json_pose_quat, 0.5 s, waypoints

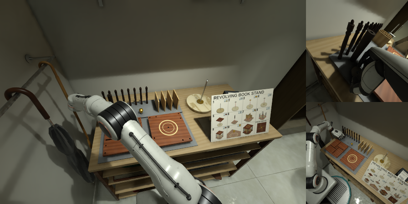R 708 339 844, 13 5 -99, 37 -93 0, 25, tips 23 33 156, 24 97 156, 9 62 105, -14 57 93, -30 56 84. Base. Camera 24 142 1567, 72 -14 -67, -19 -98 0
{"arm": {"position": [0.708, 0.339, 0.844], "rotation": [0.013, -0.979, -0.190, -0.070], "gripper": 0.025, "thumb": [0.023, 0.033, 0.156], "index": [0.024, 0.097, 0.156], "middle": [0.009, 0.062, 0.105], "ring": [-0.014, 0.057, 0.093], "little": [-0.030, 0.056, 0.084]}, "base": [0.000, 0.000, 0.000]}

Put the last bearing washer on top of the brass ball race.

{"arm": {"position": [0.708, 0.339, 0.843], "gripper": 0.010, "thumb": [0.024, 0.040, 0.153], "index": [0.025, 0.090, 0.154], "middle": [0.009, 0.061, 0.096], "ring": [-0.014, 0.058, 0.085], "little": [-0.029, 0.057, 0.077]}}
